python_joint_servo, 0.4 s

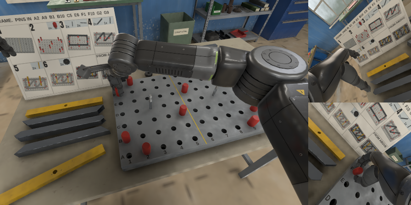R joints 102 4 -91 82 65 -66 54, 541 136 64, 0 0 -100, 86 50 0, 28, tips 14 25 124, 24 68 125, 6 68 125, -10 42 57, -22 41 52. L joints 139 74 -100 110 82 -91 50, 458 389 232, 0 0 -100, -96 -29 0, 96, tips 15 12 123, 23 -106 124, 6 -106 125, -10 -41 66, -22 -39 59. Torso joints 207. Base. Head 0 41. Camera 142 3 440, 67 0 -74, 0 -100 0
right.servo_j([1.780, 0.061, -1.581, 1.423, 1.140, -1.160, 0.942])
right.gripper.move(0.028)
right.move_thumb(0.014, 0.025, 0.124)
right.move_index(0.024, 0.068, 0.125)
right.move_middle(0.006, 0.068, 0.125)
right.move_ring(-0.010, 0.042, 0.057)
right.move_little(-0.022, 0.041, 0.052)
left.servo_j([2.425, 1.290, -1.746, 1.926, 1.426, -1.596, 0.878])
left.gripper.move(0.096)
left.move_thumb(0.015, 0.012, 0.123)
left.move_index(0.023, -0.106, 0.124)
left.move_middle(0.006, -0.106, 0.125)
left.move_ring(-0.010, -0.041, 0.066)
left.move_little(-0.022, -0.039, 0.059)
torso.move(0.207)
base.move(0.000, 0.000, 0.000)
head.move(0.000, 0.709)

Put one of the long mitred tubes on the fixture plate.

right.servo_j([1.795, 0.061, -1.567, 1.420, 1.156, -1.173, 0.932])
right.gripper.move(0.031)
right.move_thumb(0.015, 0.023, 0.124)
right.move_index(0.024, 0.070, 0.125)
right.move_middle(0.006, 0.070, 0.125)
right.move_ring(-0.010, 0.040, 0.064)
right.move_little(-0.021, 0.039, 0.057)
left.move_middle(0.005, -0.106, 0.125)
left.move_little(-0.021, -0.039, 0.060)
head.move(0.002, 0.709)
